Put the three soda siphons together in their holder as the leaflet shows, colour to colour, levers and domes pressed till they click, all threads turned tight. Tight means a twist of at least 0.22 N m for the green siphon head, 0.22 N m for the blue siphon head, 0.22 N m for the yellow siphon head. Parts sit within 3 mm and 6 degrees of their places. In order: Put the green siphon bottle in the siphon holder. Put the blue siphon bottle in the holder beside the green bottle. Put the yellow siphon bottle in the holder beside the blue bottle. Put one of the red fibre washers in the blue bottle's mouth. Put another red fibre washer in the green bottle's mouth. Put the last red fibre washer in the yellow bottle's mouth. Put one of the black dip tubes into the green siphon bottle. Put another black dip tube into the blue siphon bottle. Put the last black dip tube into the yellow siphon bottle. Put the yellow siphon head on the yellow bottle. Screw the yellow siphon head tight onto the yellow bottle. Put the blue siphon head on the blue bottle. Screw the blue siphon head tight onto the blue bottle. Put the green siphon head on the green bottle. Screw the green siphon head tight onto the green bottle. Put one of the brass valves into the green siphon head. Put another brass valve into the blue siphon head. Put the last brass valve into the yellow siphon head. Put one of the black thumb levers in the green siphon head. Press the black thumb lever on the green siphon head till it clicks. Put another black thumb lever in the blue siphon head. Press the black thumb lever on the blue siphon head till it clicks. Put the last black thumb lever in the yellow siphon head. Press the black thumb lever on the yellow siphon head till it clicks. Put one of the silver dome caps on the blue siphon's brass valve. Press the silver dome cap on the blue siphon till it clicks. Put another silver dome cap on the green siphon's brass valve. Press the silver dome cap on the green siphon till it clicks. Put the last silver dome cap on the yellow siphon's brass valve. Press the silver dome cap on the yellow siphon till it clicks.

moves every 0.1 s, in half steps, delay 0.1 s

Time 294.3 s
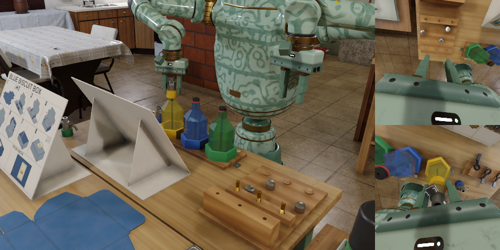C525 R483605546499600500403499526040e449529605 L564575450500600500437500578039e635530464

hold
R502500501500494500500
R502500501500490500500
R502500501500488500500
R500500500500488500500
R500498500500486500500
R500498500500482500500
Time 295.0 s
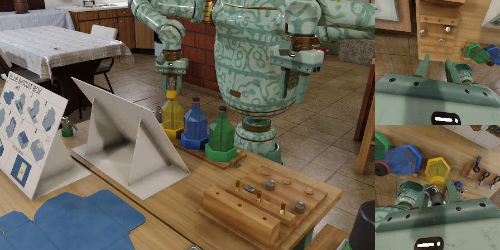C525 R484605546499600500402499519040e449530606 L564575450500600500437500578039e635530464

R500498500502462501500
R500498500502444501500
R500498500502434501500
R500498500500438500500
R500498500500460500500
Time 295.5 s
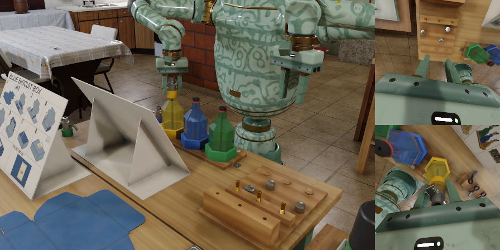C525 R484605546500600500401500486040e449533606 L564575450500600500437500578039e635530464

hold
hold
hold
R502498501500500500510
R502498501500500500504
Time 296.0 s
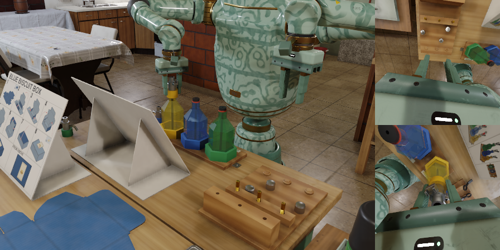C525 R483605546500600500407500463040e449534606 L564575450500600500437500578039e635530464

hold
hold
R500500500502500501521
hold
hold
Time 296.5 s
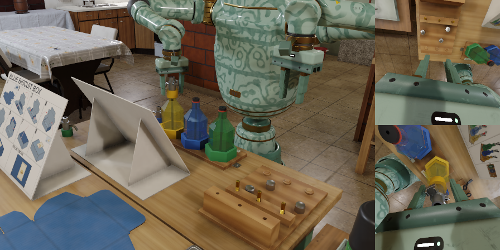C525 R484605546499600501407500463065e449534606 L564575450500600500437500578039e635530464

hold
R502500501497500500510
R505500504
R506500505500500500500
R508498503
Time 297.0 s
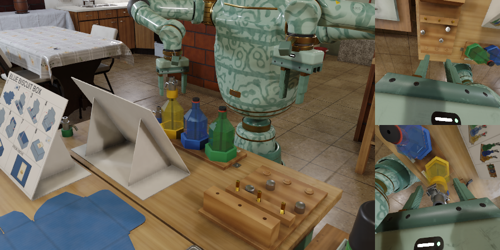C525 R484605546499600500407499463075e449534606 L564575450500600500437500578039e635530464

R506498502
hold
hold
R500500500500500500470
hold
hold
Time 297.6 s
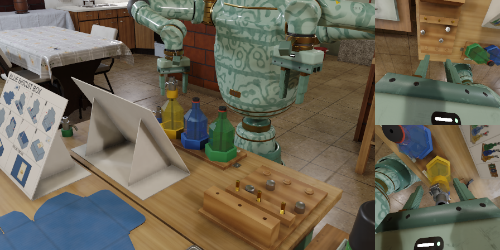C525 R485605546499600500407499463070e449534606 L564575450500600500437500578039e635530464

hold
R503500502500500500530
hold
hold
hold
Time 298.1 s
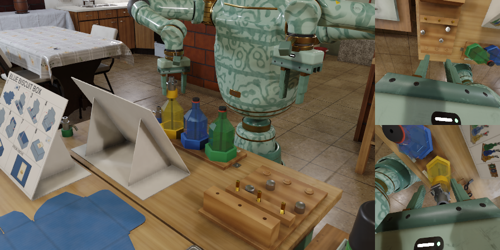C525 R485605546499600500407499463076e449534606 L564575450500600500437500578039e635530464

R499498502500500500470
hold
hold
hold
R502500501500500500530
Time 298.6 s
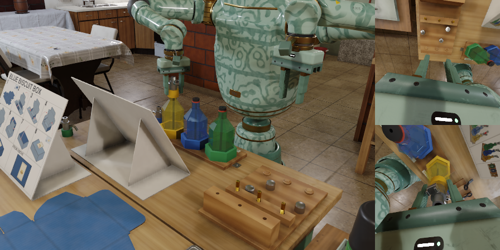C525 R485604546499600500407499463045e449534606 L564575450500600500437500578039e635530464

hold
hold
hold
hold
hold
R497500498
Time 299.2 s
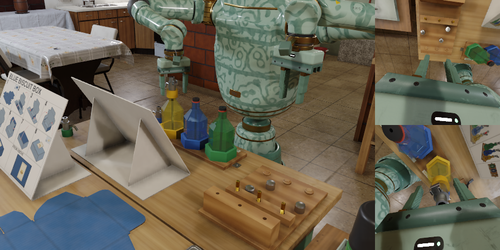C525 R485605546499600500407499463075e449534606 L564575450500600500437500578039e635530464

R495500496500500500481
R494498498
R494498498
hold
hold
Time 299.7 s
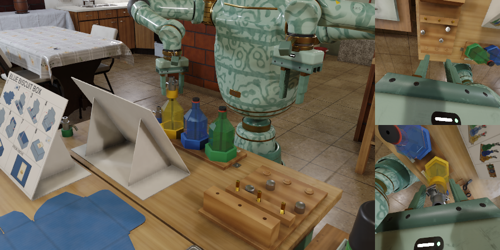C525 R484605546499600500407499463056e449534606 L564575450500600500437500578039e635530464

R500500500500500500491
hold
hold
hold
R500498500500500500497
hold
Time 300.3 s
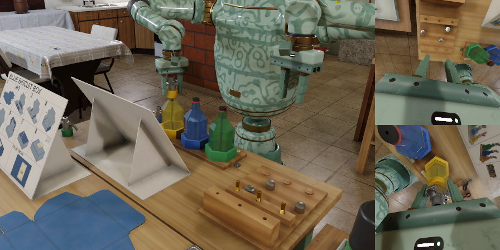C525 R483605546499600501407499463047e449534606 L564575450500600500437500578039e635530464

R500498500500500500497
R502500501
R500500500500500500497
hold
hold
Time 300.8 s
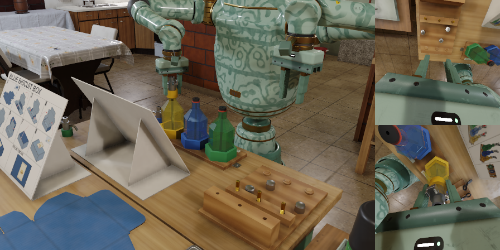C525 R484605545499600501407500463040e449534606 L564575450499600500437500578039e635530464

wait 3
R500500500500526500490
R500500500500552500490
R500500500499562502490
R500500500499560502500
R500500500500544500500
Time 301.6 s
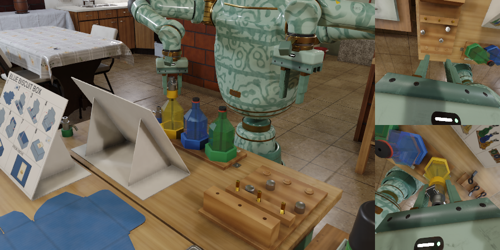C525 R484605546499600501400499493040e449531605 L564575450500600500437500578039e635530464

R500500500499528502500
R502500501499520502500
R500500500500520500500
R500500500500520500500
R502500501499518502500
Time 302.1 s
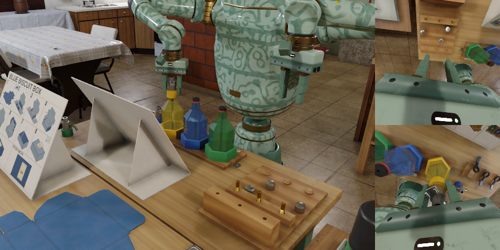C525 R483605545500600501402499522040e450529605 L564575450500600500437500578039e635530464

R500500500499518502500
R500500500500520500500
R500500500500520500500
R502500501499520502500
R502500501499520502500
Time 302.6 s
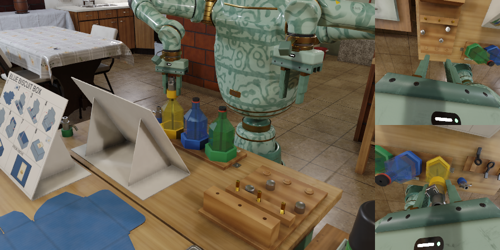C525 R483605545500600501407499538040e450527604 L564575450500600500437500578039e635530464

R500500500500518500500
R500500500500520500500
R500500500499520502500
R500500500499520502500
R500500500499520502500
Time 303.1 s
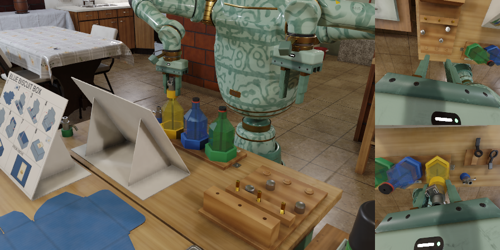C525 R483605546499600501417499555040e450525604 L564575450500600500437500578039e635530464

R500500500500500500500
hold
hold
hold
hold
R502500501500504500500
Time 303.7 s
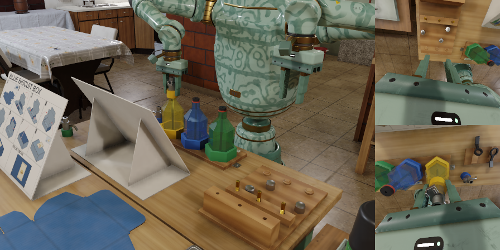C525 R483605545499600501418499558040e450525604 L564575450500600500437500578039e635530464

R502500501500510500500
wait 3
R502500501500508500500
hold
R502500501500510500500
hold
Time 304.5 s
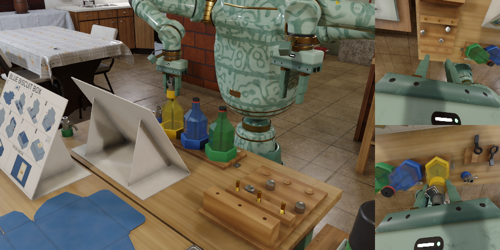C525 R483605545499600501420499560040e450525604 L564575450500600500437500578039e635530464

hold
R502500501500502500500
R502500501500498500500
R502500501500492500500
R502500501500488500500
R500498500500486500500
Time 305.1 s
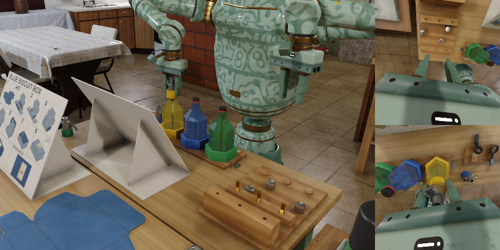C525 R483605545499600500420499559040e450525604 L564575450500600500437500578039e635530464

R500498500500486500500
R500498500500486500500
R502498501500482500500
R500498500502476501500
R500498500502468501500
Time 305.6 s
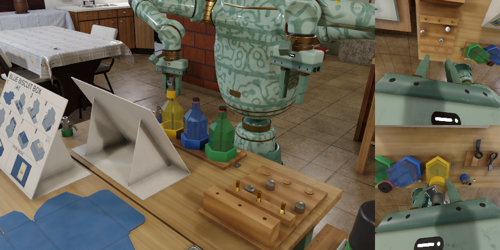C525 R483605546500600500414500551040e450526604 L564575450500600500437500578039e635530464

R500498500500444500500
R502498501500422500500
R502498501502412501500
R500498500502412501500
R500500500499412502490
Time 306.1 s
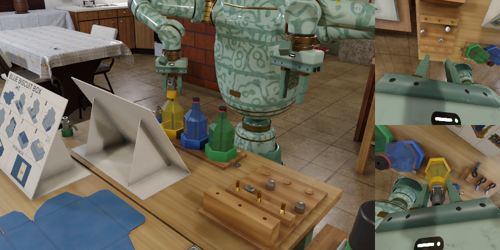C525 R484604545500600501400500499040e449530605 L564575450500600500437500578039e635530464

R499500502499416502490
R499500502500446503490
R498500499500478503490
R500500497
hold
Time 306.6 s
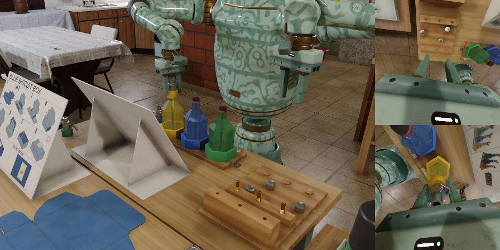C525 R484604546501600501414502448042e448535607 L564575450500600500437500578039e635530464

hold
hold
R500500497499494504500
R500500497499492504500
hold
R500500497498492506500
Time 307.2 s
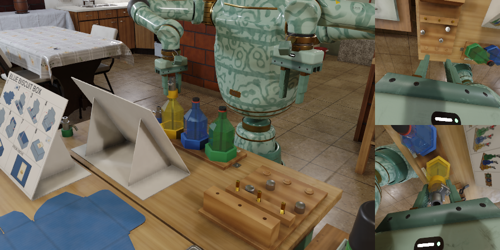C525 R483604546502600501415502447041e448535607 L564575450500600500437500578039e635530464

R501500496498490506500
hold
R501500496500490507500
hold
R501500496500488507500
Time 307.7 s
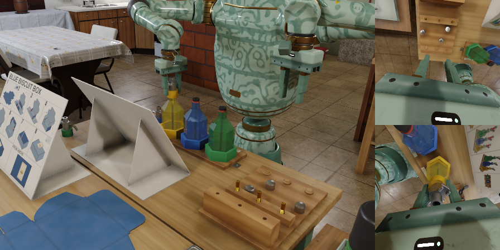C525 R483604546502600501417502445041e448535607 L564575450500600500437500578039e635530464

R501500496500486507500
hold
R501500498500502500500
hold
hold
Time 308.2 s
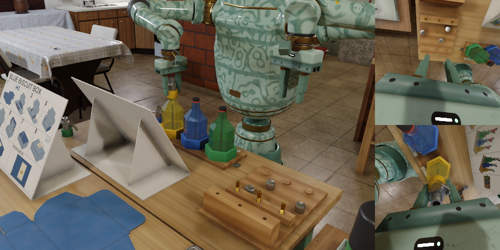C525 R483604546502600501418502443041e448535607 L564575450500600500437500578039e635530464

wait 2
R500500500500496500500
R500500500500492500500
R502500501499488502500
R502500501499486502500
R500500500499482502500
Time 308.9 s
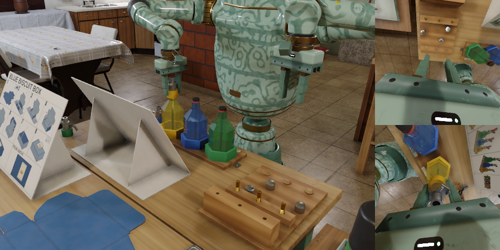C525 R483604546502600501418503443041e448535607 L564575450500600500437500578039e635530464

R500500500499480502500
hold
R500500500499488502500
hold
R501500498499490502500
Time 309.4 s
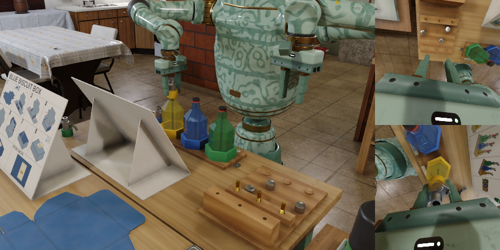C525 R483604546503600501422503438041e448536607 L564575450500600500437500578039e635530464

hold
R501500498499490502500
R500500500499488502500
R500500500499486502500
R500500500499488502500
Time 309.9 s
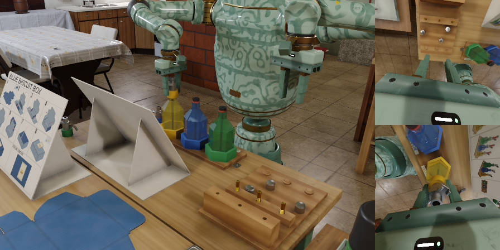C525 R483604546503600501424503435041e448536607 L564575450500600500437500578039e635530464

R501500498499490502500
R501500498499490502500
R501500498499490502500
R501500498499492502500
R501500498499492502500
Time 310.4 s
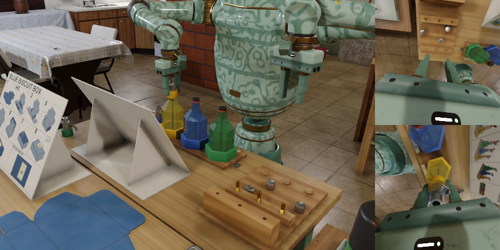C525 R483604546503600501428503430041e448537607 L564575450500600500437500578039e635530464

R501500498499492502500
R501500498499492502500
R501500498499492502500
R501500498499492502500
hold
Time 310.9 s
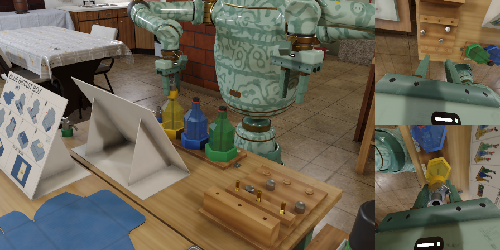C525 R483604546502600501432503427041e448537607 L564575450500600500437500578039e635530464

R501500498499494502500
R501500498499494502500
R501500498499494502500
R501500498499494502500
R501500498499494502500
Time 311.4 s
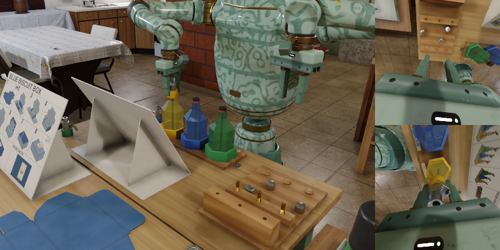C525 R483604546502600501435503424041e448537607 L564575450500600500437500578039e635530464

R501500498499494502500
R501500498499494502500
R501500498499496502500
R500500500499496502500
R500500500499496502500
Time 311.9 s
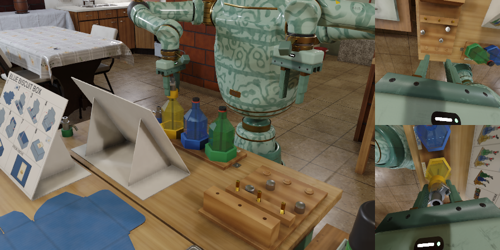C525 R483604546502600502439503421041e448538607 L564575450500600500437500578039e635530464

R500500500499494502500
R501500498499492502500
R501500498499492502500
R500500500499490502500
R500500500497488500500
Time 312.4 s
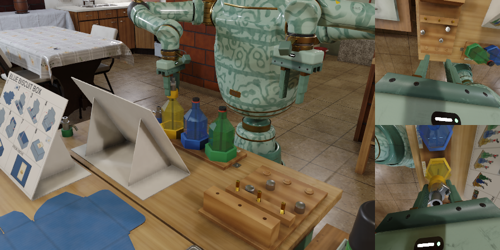C525 R483604546502600502443503418041e448538607 L564575450500600500437500578039e635530464

hold
R503500500499496502500
hold
hold
R501500498497464500500
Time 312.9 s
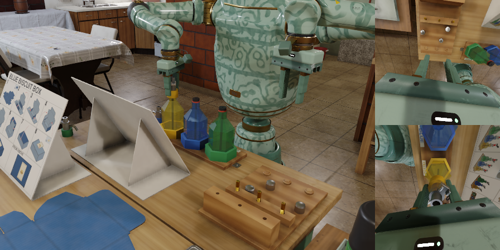C525 R483604546502600502449503414041e448538607 L564575450500600500437500578039e635530464

R500498500497428500500
R500498500496414499500
R501498498496418499500
R503498500497450500500
hold
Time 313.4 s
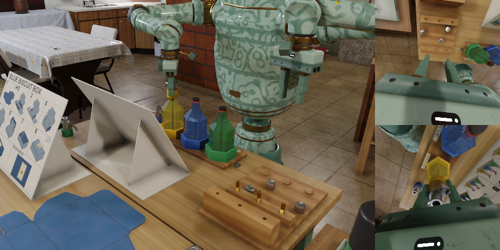C525 R483604546502600502504502400041e448542607 L564575450500600500437500578039e635530464

R501500498496498499500
hold
hold
R503500500496500499510
R503500500496500499503
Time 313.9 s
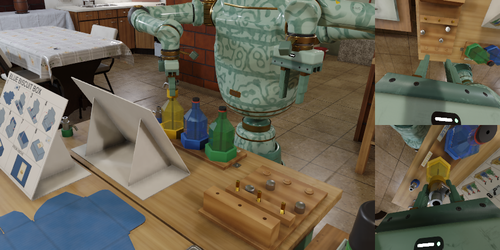C525 R483604546502600502511502401041e448543607 L564575450500600500437500578039e635529464

R501500498497500500515
hold
hold
hold
R500498503498502499510
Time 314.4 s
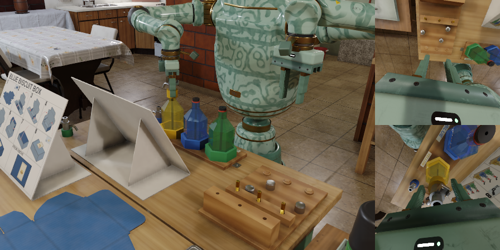C525 R484604546501600501512501401065e448543608 L564575450500600500437500578039e635530464

R502500501497516500500
R500500500496530502500
R501500498496536502500
R501500498499536502500
R502500501500536500500
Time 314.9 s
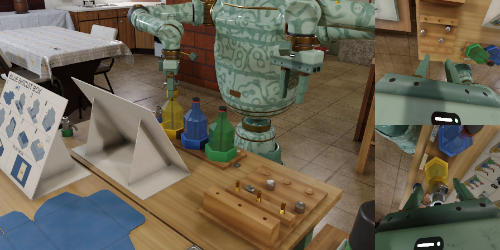C525 R484605546500600498493498400075e448542609 L564575450500600500437500578039e635530464

R502500501501536498500
R502500501501536498500
R500500500500536500500
R500498500500536500500
R502498501500536500500
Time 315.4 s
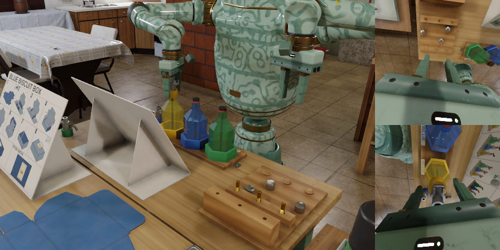C525 R484605546500600499457499410075e448540608 L564575450500600500437500578039e635530464

R502500501498538499500
R500500500498536499500
R500498500501536498500
R500498500501536498500
R500500500500536500500e500498500
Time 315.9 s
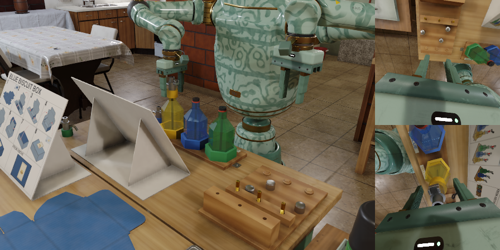C525 R484605545500600499429499430075e448537607 L564575450500600500437500578039e635530464

R500500503500534500500
R500500503500520500500
R500498500500508500500
hold
hold
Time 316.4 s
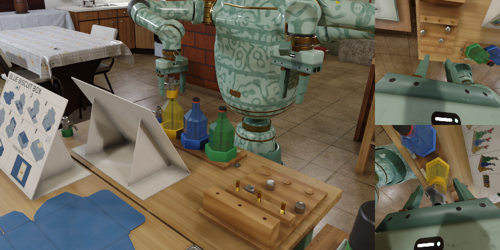C525 R484605545500600499416499446075e448536607 L564575450500600500437500578039e635529464

hold
hold
hold
R500500503
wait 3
R502500501
R505500504
R506500505
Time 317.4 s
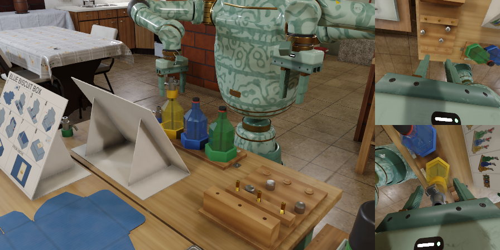C525 R484605546500600499416499446075e448536607 L564575450500600500437500578039e635529464

R505498504
hold
hold
R502500501500500500470
hold
hold
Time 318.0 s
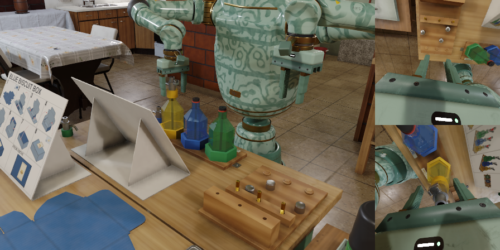C525 R485605546500600499416499446075e448536607 L564575450500600500437500578039e635529464

hold
R500498500500500500530
hold
hold
R500500503
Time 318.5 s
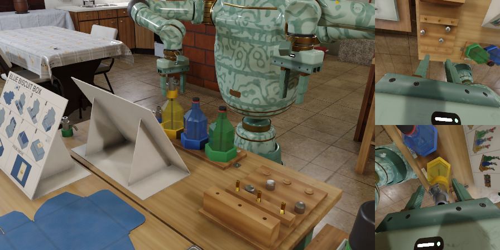C525 R485605546500600499416499446075e448536607 L564575450500600500437500578039e635529464

R500500503500500500470
hold
hold
hold
R502500501500500500530
